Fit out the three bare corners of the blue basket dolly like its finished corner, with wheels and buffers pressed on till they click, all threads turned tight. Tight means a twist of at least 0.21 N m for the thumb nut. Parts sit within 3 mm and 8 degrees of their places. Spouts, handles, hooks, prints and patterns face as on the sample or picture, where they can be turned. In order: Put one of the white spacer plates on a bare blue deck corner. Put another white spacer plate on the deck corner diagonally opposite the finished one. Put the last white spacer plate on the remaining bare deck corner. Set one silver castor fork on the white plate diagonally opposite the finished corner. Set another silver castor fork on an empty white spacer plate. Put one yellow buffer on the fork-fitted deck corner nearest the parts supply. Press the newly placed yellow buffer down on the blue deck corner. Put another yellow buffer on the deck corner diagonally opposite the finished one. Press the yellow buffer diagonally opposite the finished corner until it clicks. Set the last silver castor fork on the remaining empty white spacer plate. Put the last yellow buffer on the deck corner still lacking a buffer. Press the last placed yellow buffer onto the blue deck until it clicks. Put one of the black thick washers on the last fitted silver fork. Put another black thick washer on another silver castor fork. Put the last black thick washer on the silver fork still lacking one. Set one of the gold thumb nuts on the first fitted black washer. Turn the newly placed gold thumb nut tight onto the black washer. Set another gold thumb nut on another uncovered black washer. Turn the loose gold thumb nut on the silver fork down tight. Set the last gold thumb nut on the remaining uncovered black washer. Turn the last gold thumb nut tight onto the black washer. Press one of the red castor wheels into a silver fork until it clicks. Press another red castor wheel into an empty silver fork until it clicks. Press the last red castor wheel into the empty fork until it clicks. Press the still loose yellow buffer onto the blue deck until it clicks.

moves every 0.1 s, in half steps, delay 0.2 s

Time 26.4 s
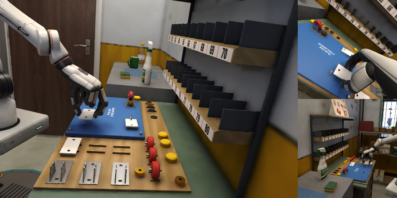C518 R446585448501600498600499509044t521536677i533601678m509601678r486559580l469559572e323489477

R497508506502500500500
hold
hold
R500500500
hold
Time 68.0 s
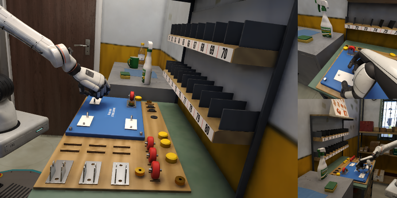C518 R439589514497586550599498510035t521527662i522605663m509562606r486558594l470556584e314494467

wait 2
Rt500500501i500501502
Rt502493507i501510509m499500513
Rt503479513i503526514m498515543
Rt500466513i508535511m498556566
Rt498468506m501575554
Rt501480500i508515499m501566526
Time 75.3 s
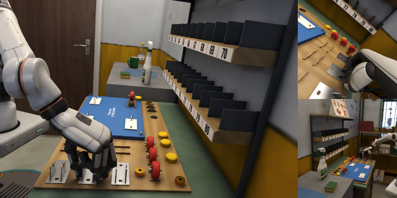C518 R469597372501600500600499508026t521541676i534588678m509588678r486557592l470556583e369501438

R486468530r500500496
R473464563500502500500r500501496l500501497
R463464592r500501496l500501497
R461468612
R459472624r499501496l500501497
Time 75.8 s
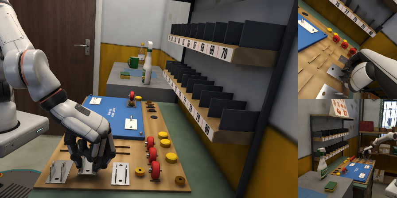C518 R466592379502600500600499508024t521542676i534588678m509588677r486557586l470557578e365497444

R461476624
R459476626
R459476626r500502498l500501498
R461476624
R461478622
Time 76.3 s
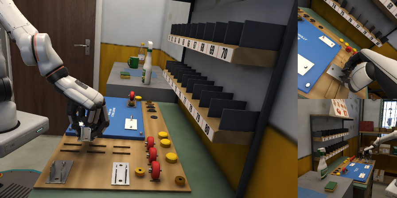C518 R456585411502600499600498507024t521542676i534588678m509588677r486559581l469559574e345491466

R463486612
R470496591
R477504566
R487508535
R494508515
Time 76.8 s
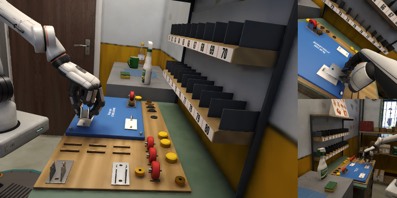C518 R447581441502600498600498507024t521542676i534588678m509588677r486560580l469560572e322493478

R499504506
R500502502
hold
hold
R500498500
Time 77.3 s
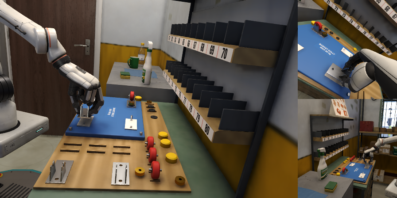C518 R445583447501600499600499507024t521542676i534588678m509588677r486560580l469560572e319493478

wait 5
R498500498
hold
R500498498
hold
hold
R500506498t505530490i497485495m499487495r499501499
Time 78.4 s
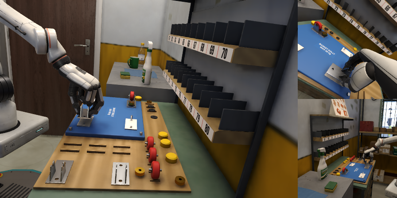C518 R445583446501600500600499507024t521542676i534588678m509588677r486560580l469560572e319493478

R500514498500502500500
R500514498
R498508500
R498506500
hold
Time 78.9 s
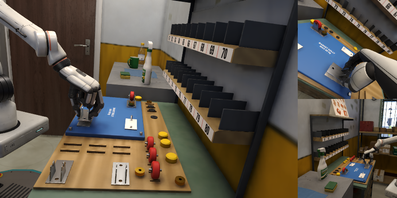C518 R446586446501600500600499507024t522542676i534588678m508588678r485561579l469560572e320493478

R500504500500500500500
hold
hold
hold
R498494502
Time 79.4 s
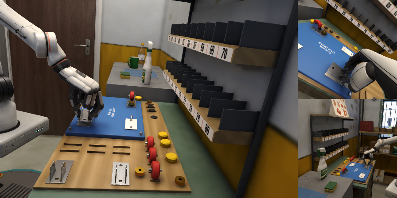C518 R446586446501600501600499507024t522542676i534588678m508588678r485561579l469560572e321493478

R498488502
R500488500
R500490500
R500492500
hold
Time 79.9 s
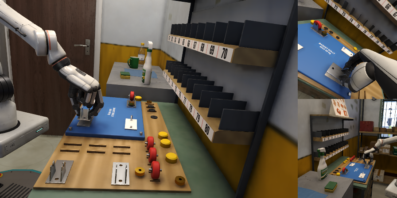C518 R445585446501600500600499507024t522542676i534588678m508588678r485561579l469560572e320493478

R500496498t503530490
hold
hold
hold
R498502500498496500500
R498508500498494500500
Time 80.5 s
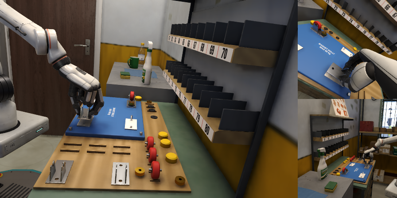C518 R445584446501600500600499507024t522542676i534588678m508588678r485561579l469560572e320493478

R498510500498496500500
R500510498500498500500
hold
R500502500
hold
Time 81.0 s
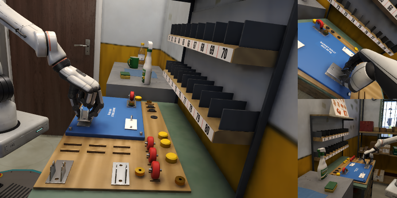C518 R445586446501600498600499510024t522542676i534588678m508588678r485561579l469560572e320493478

hold
hold
R498506498t502530490
R498512498
R500516500
R500514500
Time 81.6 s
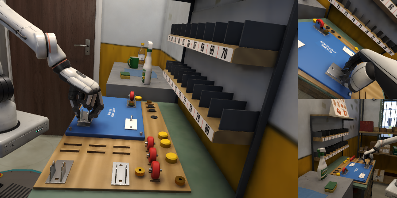C518 R445588446501600499600499510024t522542676i534588678m508588678r485561579l469560572e321493478

R498512500
R498510500
R498512500
hold
hold
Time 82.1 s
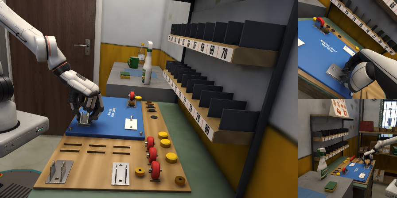C518 R445590446502600498600499510024t521542676i534588678m508588677r485561579l469560572e322493477

R498506500
R498500500
R498496498
R498494498
R500492500
hold
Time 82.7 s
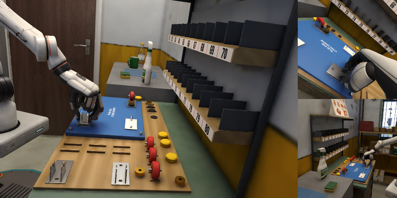C518 R445590446501600498600499510024t521542676i534588678m508588677r485561579l469560572e322493477

R500496500
hold
hold
hold
R498504500
R498510500502502500500
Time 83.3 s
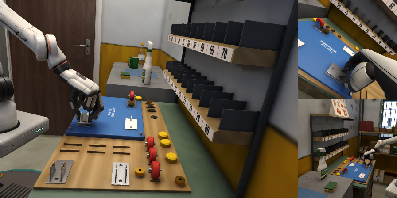C518 R445589446501600499600499510024t521542676i534588678m508588678r485561579l469560572e321493477

R498510500
R500506498
R500502498
R500502500
hold
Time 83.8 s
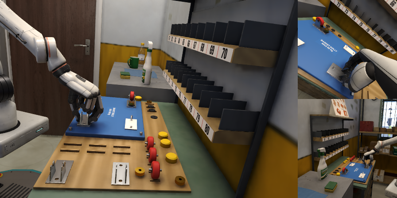C518 R445591446501600499600499509024t521542676i533588678m508588677r485561579l469560572e322493477

hold
Rt501523493i498489496m500491496
R500500500t500508498i499496499m500497499
R500498500t500499500i500501500m500501500
R500496500t500499500i500501500m500501500
R500486500t500499500i500502500m500502500
R500472498t500498500i500502500m500502500
R499454492t500495500i500506500m500507500r500499502l500499502
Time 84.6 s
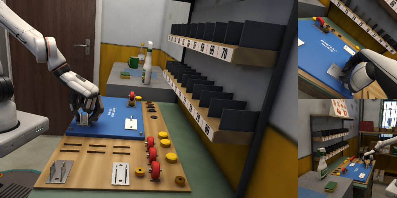C518 R445590446501600499600499509029t521539676i533590678m508590678r485561579l469560572e322493477

R502444484500498500500t500493500i500508500m500508500
R513454463500498498500t500496500r500497509l501497507
R528474439500498498500m500503500r500498506l502496506
R545494417502498498500l501498507
R558504403502498498500i500501500r500500503l500501504
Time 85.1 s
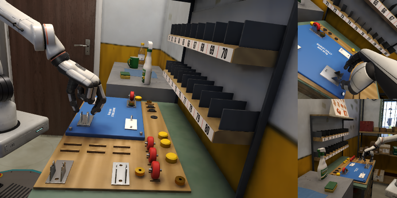C518 R448579439503600499599497510044t521533676i533598678m509598678r486558587l469556578e325492478

R565510394501500496500l500501504
R567512396499500494500r500500503
R566510398499502494500r500500503
R568510398499502494500r500500503l501499501
R570508396499502494500r500500503l501499501
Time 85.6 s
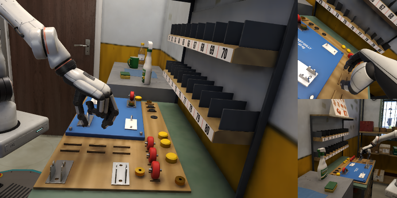C518 R463581414505600501599495511044t521533676i533599678m509599678r486558590l469556583e345491466

R568508400497502494500
R566506400497502494500
R563504406499502494500
R553504420499502494500
R543506437497502494500
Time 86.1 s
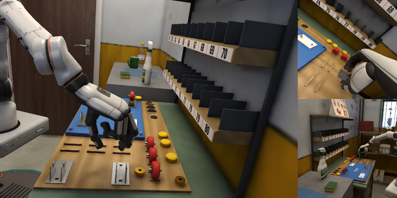C518 R481583387508600502599492510044t521533676i533599678m509599678r486558594l470555585e367497446

R527508461
R514508484
R504504497
R502500498
hold
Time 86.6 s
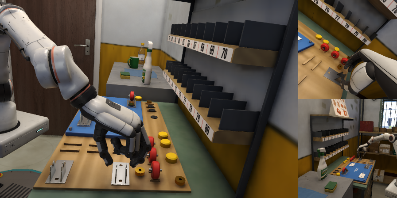C518 R490586374510599501599490510044t521533676i533599678m509599678r486558594l470555585e377505435

hold
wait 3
R497496504
hold
hold
hold
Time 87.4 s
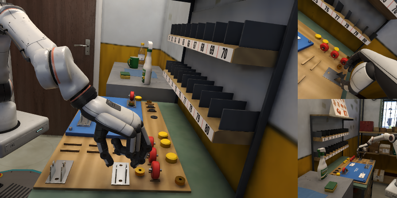C518 R490586374511599500599489510044t521533676i533599678m509599678r486558594l470555585e377505436

R499514504
R499528506500502500500
R497542504
R498542502
R498534502
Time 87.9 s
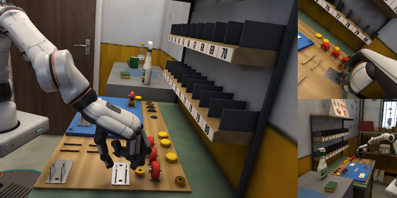C518 R490589375511599501599489509044t521533676i533599678m509599678r486558594l470555585e377505436

R498518502
R498506502
R498502500
R498500500
hold
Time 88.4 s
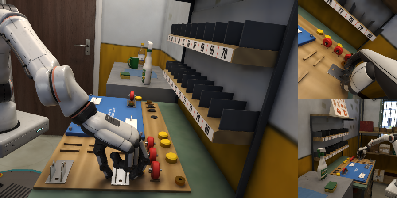C518 R490597375511599500599489509044t521533676i533599678m509599678r486558594l470555585e378506435

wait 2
Rt500504500i500496500m500496500
hold
Rt500504500i500496500m500496500
Rt500503500i500496500m500496500
Rt500503500i500496500m500496500
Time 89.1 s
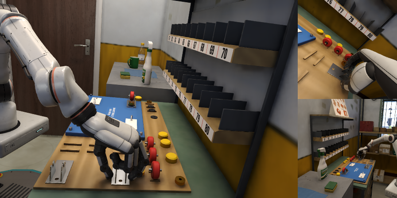C518 R490597375511599500599489509038t521536676i533596678m508596678r486558594l470555585e378506435

Rt500503500i500496500m500496500
Rt500503500i500496500m500495500
Rt500504500i500496500m500501500
Rt500499500i501500500m501500500
Rt501510498i499496499m500495498r500500498l501500498
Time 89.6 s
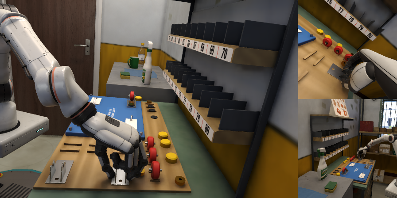C518 R490597375511599500599489509029t521540676i533591678m508591678r486558594l470555585e378506435

Rt502521494i498490497m500488496r500500496l501500496
Rt503530490i498485495m499485494r500500496
R499492504r500500496l501501496
R497480508t503530490i498485495m499485494r500500496l501501496
R494468527i498486496r500501496
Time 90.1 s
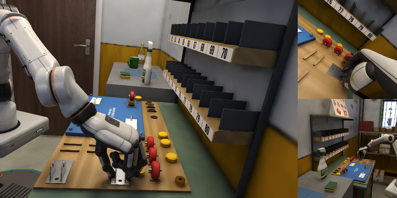C518 R490597375511599500599489509025t521542676i533589678m509589678r486557590l470555581e378506435

R490464559500502498500m499486495r500501496l500501497
R492466592t503531490r500501496l500501497
R495470614
R499472625r500501496l500501497
R503474628
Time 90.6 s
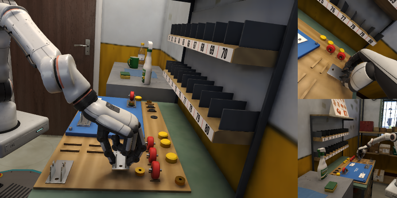C518 R489590390512599500599488508025t521542676i534588678m509589677r486558583l470557575e370499446

R505474628
R503476626504498501500r499502499l500501499
R503476626
R504478624502500500500
R503484611
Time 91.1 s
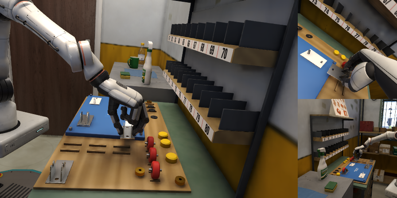C518 R490584421512599500599488508025t521542676i534588678m509589677r486559580l469559573e362494458

R504494593
R501504567
R501508536
R500508514500500500500
R497504504
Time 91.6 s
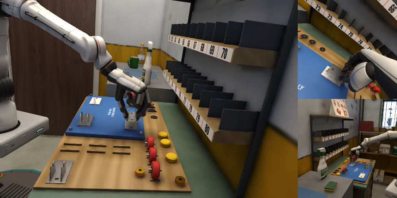C518 R492582448511599500599489508025t521542676i534588678m509589677r486560580l469559573e356492465

R498500502
hold
R498498500
hold
hold
hold
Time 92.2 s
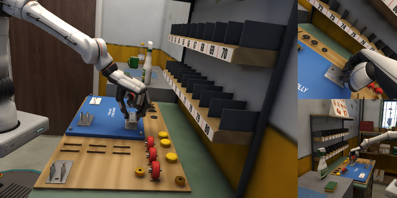C518 R492584450511599500599489508025t521542676i534588678m509589677r486560580l469559573e356492466

hold
hold
R498496498
hold
Rt504531489r500501499
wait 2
R500506498
R502512498500500502500
R500514500
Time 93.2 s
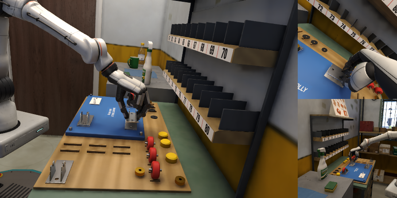C518 R492584450511599500599489508025t521542676i534588678m509589677r486561579l469559572e356492465

R498508500
R498502500
R498500500
hold
hold
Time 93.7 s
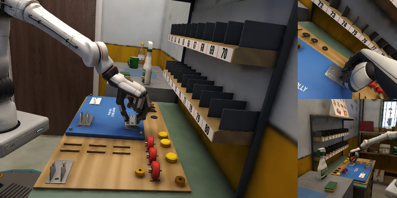C518 R493587450510599500599490508025t521542676i534588678m509589678r486561579l469559572e358492465

hold
R498504500
R498512500
R498516500
R498514500
R498510500
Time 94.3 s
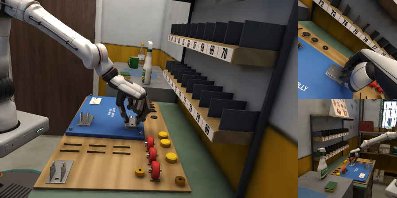C518 R493589450510599500599490508025t521542676i534588678m509589678r486561579l469559572e359492465

R498512500
R498514500
hold
hold
R498506500
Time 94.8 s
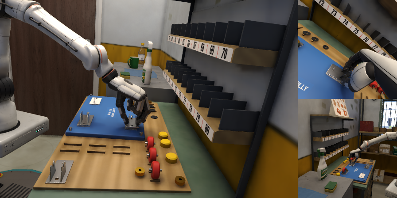C518 R493590450511599499599489508024t521542676i534588678m509589677r486561579l469559572e359492465

R498502500
R498498500
R498494500
R498494500
R498494500
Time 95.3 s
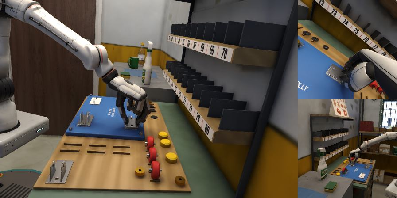C518 R493590450510599500599490508025t521542676i534588678m509589678r486561579l469559572e359492465

hold
hold
R498496500
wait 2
R498502498500502500500
R498506498500504500500
R498508498
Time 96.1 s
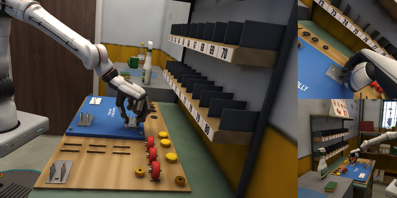C518 R493589450510599500599490507025t521542676i534588678m509589678r486561579l469559572e359492465

R498510498
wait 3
R498506498
R498500498
R498496498
R498494498
R498492498t505531489i497485495m500487495
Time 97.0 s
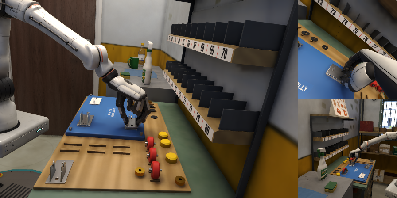C518 R493590450510599500599490506025t521543676i534588678m509589678r486561579l469559572e359492465

hold
hold
hold
R500500500500498500500
R502506500500496500500
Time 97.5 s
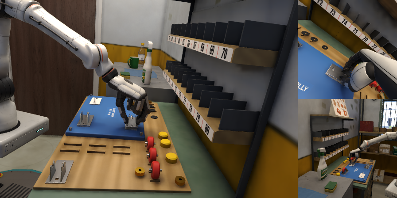C518 R493589450510600499599490506025t522542676i533588678m510589678r486561579l469559572e359492465

R500508498
R498508498
R498510500
R498510500
R498510500502500502500
hold
